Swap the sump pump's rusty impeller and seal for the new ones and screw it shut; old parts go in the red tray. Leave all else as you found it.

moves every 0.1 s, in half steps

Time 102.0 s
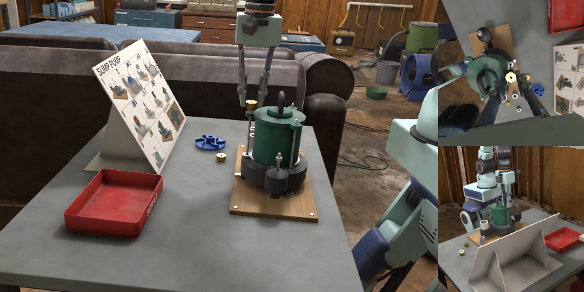C524 R520566478500600500400500504025e585448441

R500490500500504500500
R500478500500508500500
R496464504500516500500
R488460508500522500500
R474482516500530500500
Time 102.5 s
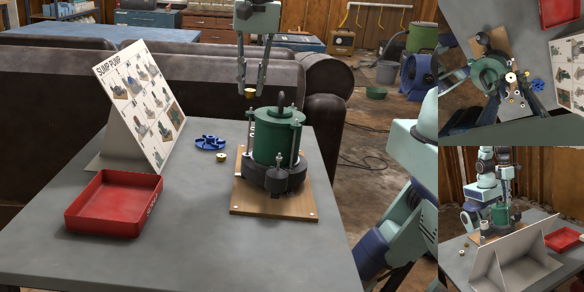C524 R519559479500600500402500518025e587448441

R462512524500536500500
R449546533500538500500
R443566538500538500500
R444582537500538500500
R453590532501540501500e416556506
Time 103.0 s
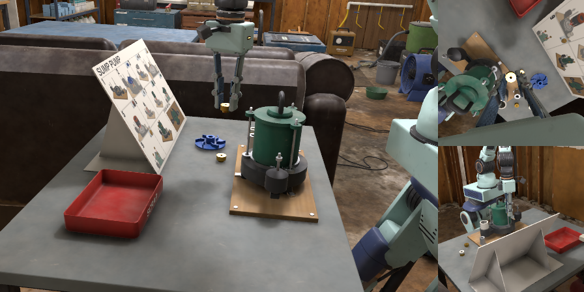C524 R505574488502600499414502551025e567457443

R468598521503540503500e426554502
R480602513503540503500e439552504
R490604507500540503500e446552506
R499602501500538503500
R503596500501534501500
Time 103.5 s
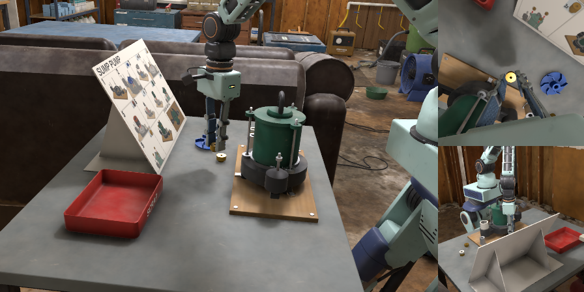C524 R501602490501600500439501579025e550473444

R500580500501528501500
R500556500500520500500
R500534500500512500500
R500516500
R500508500500502500517
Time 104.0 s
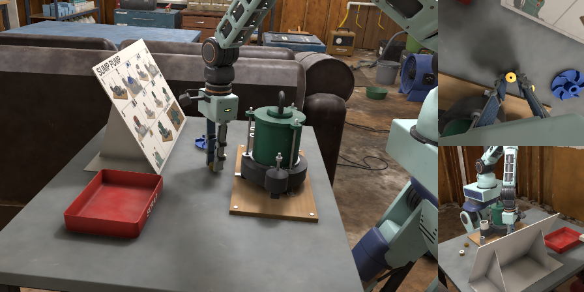C524 R501613490501600500450500586025e543480446

R500504500
hold
hold
hold
hold
R500480500
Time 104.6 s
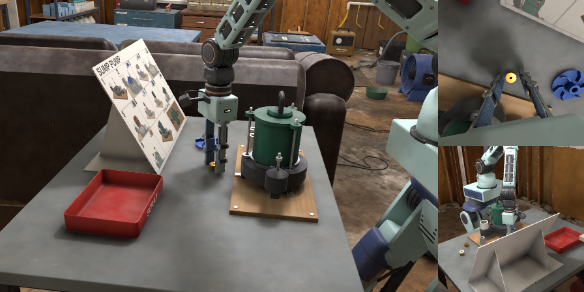C524 R501614490501600500450500586042e543481446

R500456500
R501428499e528462480
R501410499e536454478
R500400500500500500500e542454481
R500398500e542456484
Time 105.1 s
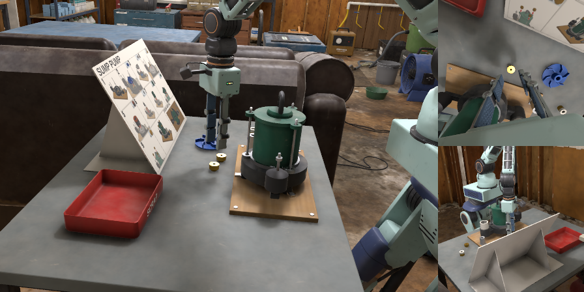C524 R501594490500600500450500586042e551471442

R500398500e542458486
R500400500e542462489
R501400499e541468492
R506398497e543468493
R517406492499498499500e547466492
